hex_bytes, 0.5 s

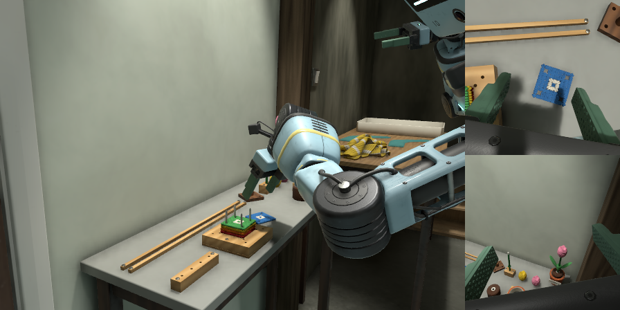R 465 -118 1197, -97 17 19, 13 -30 94, 110. L 69 275 872, -34 86 39, 75 0 66, 72. Camera 362, 0 21 98, 100 -1 0

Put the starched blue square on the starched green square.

8008008008008008000007AE9209FB77D7EF8F558F
